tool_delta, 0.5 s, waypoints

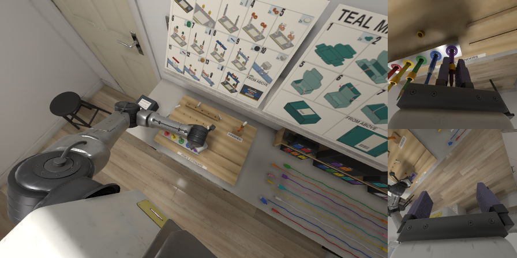R 348 218 -143, 0 100 0, 50 0 -87, 94. L 21 682 169, 2 100 2, 53 0 -85, 16. Base. Head 37 69. Camera 813, 0 93 36, 100 0 0

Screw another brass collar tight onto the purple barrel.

R500500499500500499500 L502500504500498500484 B500500500
